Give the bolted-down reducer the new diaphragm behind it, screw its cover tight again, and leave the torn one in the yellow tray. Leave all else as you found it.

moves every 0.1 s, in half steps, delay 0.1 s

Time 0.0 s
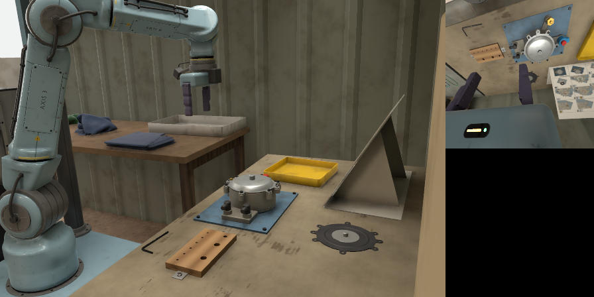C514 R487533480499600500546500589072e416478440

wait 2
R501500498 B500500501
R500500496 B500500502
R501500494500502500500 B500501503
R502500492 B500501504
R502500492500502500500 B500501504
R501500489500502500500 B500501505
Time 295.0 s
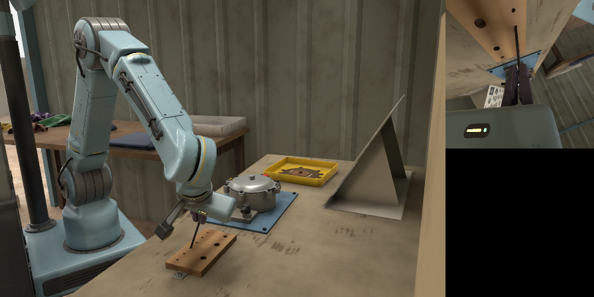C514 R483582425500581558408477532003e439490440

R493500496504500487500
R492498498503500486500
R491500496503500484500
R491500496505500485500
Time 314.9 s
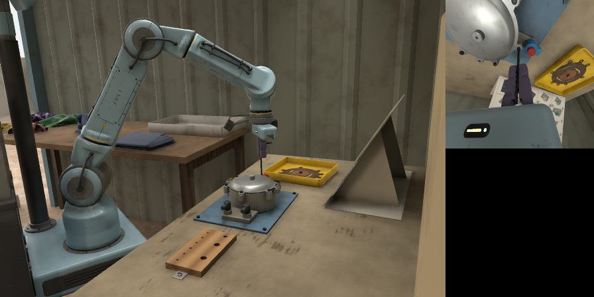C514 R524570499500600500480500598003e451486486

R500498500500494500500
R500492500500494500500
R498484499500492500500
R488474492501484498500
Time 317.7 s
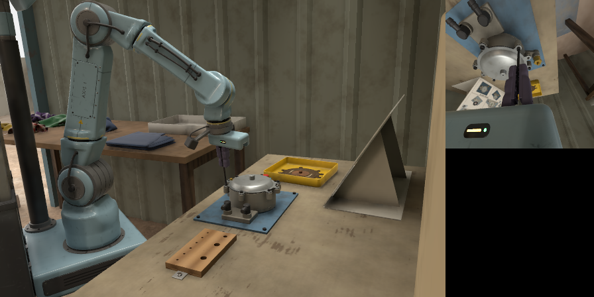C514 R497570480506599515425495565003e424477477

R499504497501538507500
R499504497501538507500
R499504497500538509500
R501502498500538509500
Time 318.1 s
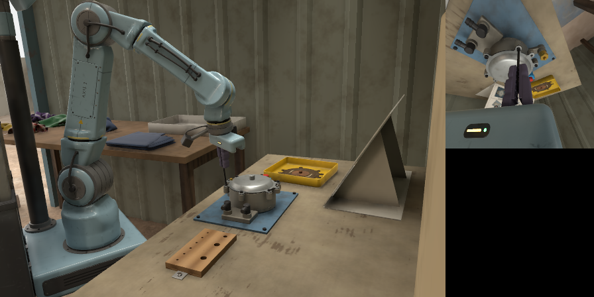C514 R497571480506599515447491584003e425477477

R502500496501538507500
R499500497499538506500
R501502498499538506500
R501502498496538507500
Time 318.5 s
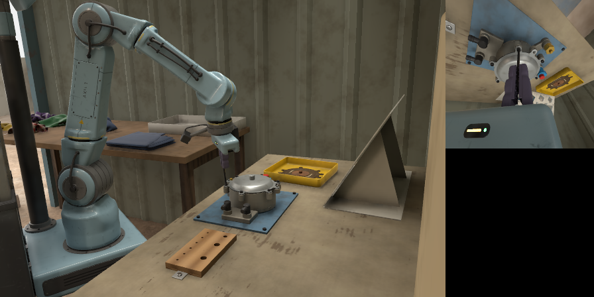C514 R497571480506599514473488595003e425477478

R502502501494542508500
R503502504488546510500
R505504504488546510500
R505504504489546508500
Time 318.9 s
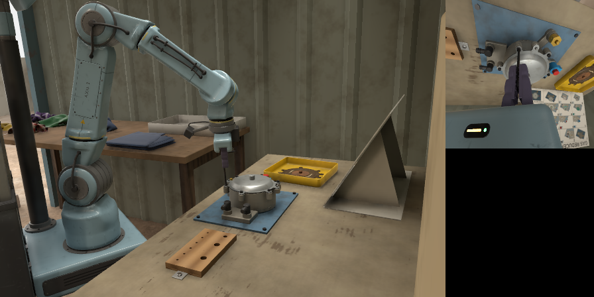C514 R498571481503600507505493600003e426477479

R503504504490546506500
R503506504491546505500
R502506501495538502500
R502506501500526500500
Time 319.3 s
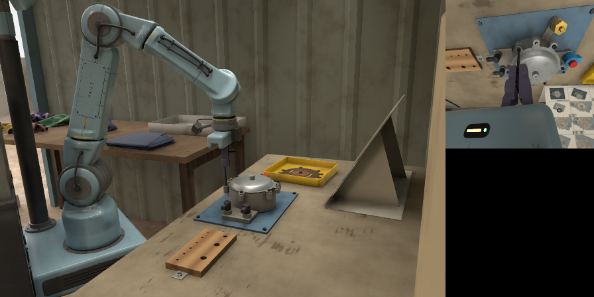C514 R498571482499600500537501593003e429477481

R501506498500520500500
R500506500500520500500
R500506500500520500500
R500506500500520500500
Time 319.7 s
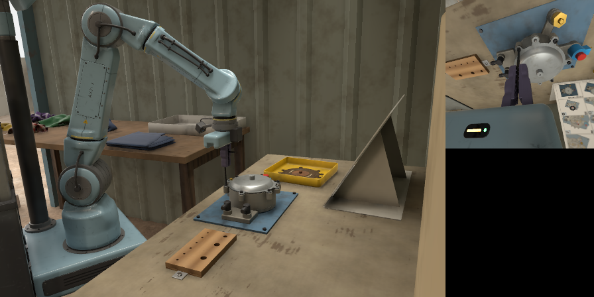C514 R498571482499600500550501587003e429478481

R500506500500522500500
R500506500500522500500
R500506500500520500500
R500506500500520500500
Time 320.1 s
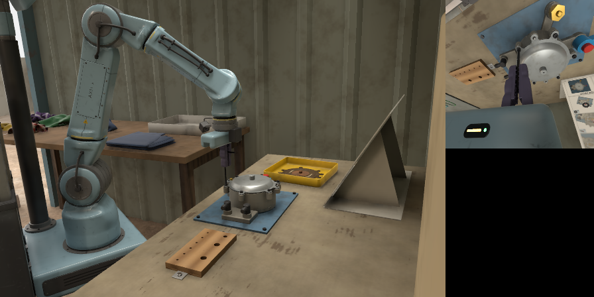C514 R498571481499600500563501578003e429478481

R500506500500522500500
R500500500500500500500
hold
hold
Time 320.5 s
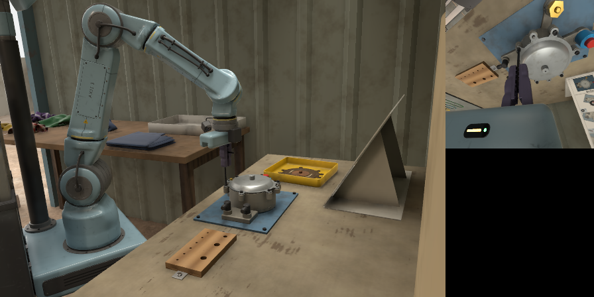C514 R498571481499600500565501576003e429478481

hold
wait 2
R500500500500490500500
R500498500500480500500
R500492500500484500500
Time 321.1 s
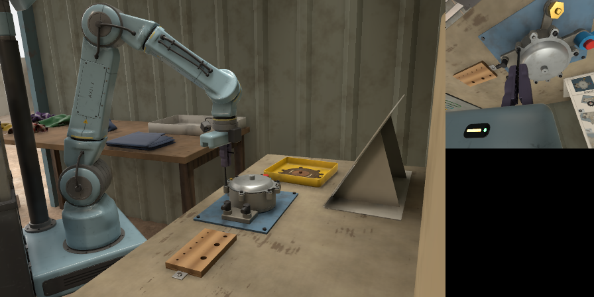C514 R498571481499600500561500579003e429477481

R502484501497490501500
R511472501498482499500
R521462502499466497500
R539468501498440495500
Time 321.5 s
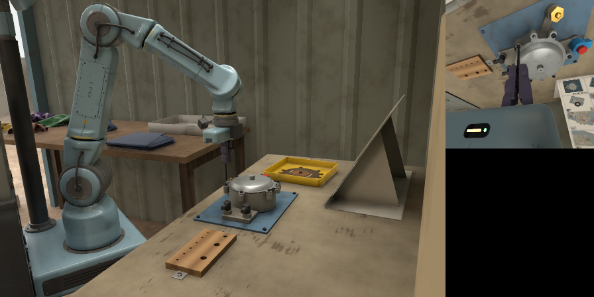C514 R499567482499600499552501585003e428477481

R559482502499414493500
R566492501499406493500
R565494503499406493500
R563498504502406492500
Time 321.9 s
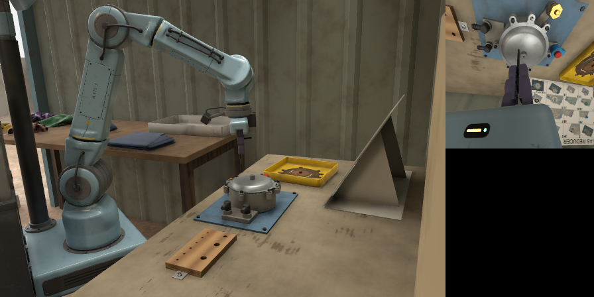C514 R511562482504600500497500600003e434479480

R564504505504404493500
R563508504506404492500
R560512505505408494500
R550518502504424495500
